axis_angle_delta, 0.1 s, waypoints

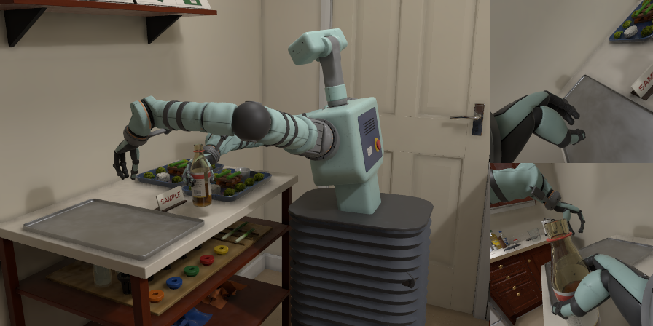R 370 341 108, -60 62 -50, 72 70 0, 42, tips 12 9 105, 20 62 105, 5 66 105. L 492 512 157, 0 0 -100, -100 9 0, 18, tips 13 -24 105, 21 -54 106, 5 -54 106. Base. Camera -373 1492 508, 45 -86 -25, -89 -46 -2

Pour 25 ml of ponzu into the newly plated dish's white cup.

right position: 0.5 -1.3 1.8; rotation: 0.22 -0.27 0.94 0.5; gripper: 2.7; thumb: 0.1 1.4 0.0; index: -0.1 -0.8 -0.2; middle: -0.1 -1.2 -0.4
left position: 0.0 -0.1 0.0; rotation: -0.72 -0.68 0.11 0.3; gripper: 1.7; thumb: -0.1 -0.1 0.0; index: 0.0 0.0 0.0; middle: 0.0 0.0 0.0
base: 0.0 0.0 0.0
